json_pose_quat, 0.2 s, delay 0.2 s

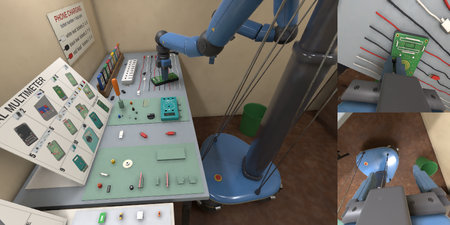R 266 -250 98, 0 0 -100, 0 -100 0, 94. L 507 -53 32, 0 0 -100, 73 -68 0, 10. Base. Camera 153 751 509, 30 -70 -65, -93 -36 -4
{"right": {"position": [0.266, -0.250, 0.098], "rotation": [0.000, 1.000, 0.000, 0.000], "gripper": 0.094}, "left": {"position": [0.507, -0.053, 0.032], "rotation": [0.001, 0.917, 0.399, 0.000], "gripper": 0.010}, "base": [0.000, 0.000, 0.000]}

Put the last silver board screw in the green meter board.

{"left": {"position": [0.509, -0.026, 0.058], "gripper": 0.018}}
